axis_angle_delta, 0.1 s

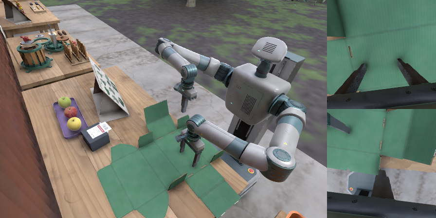R 452 -166 132, 1 3 -100, 0 -100 -3, 0. L 579 54 15, 0 0 -100, 0 -100 0, 95. Base. Camera 1055 445 868, -45 -61 -66, -83 56 5

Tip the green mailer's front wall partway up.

right position: -5.2 0.9 -2.5; rotation: -0.69 0.72 0.00 2.4
left position: 0.0 0.1 -2.0; rotation: 0.09 0.35 -0.93 0.4; gripper: 9.6
base: 0.0 0.0 0.0
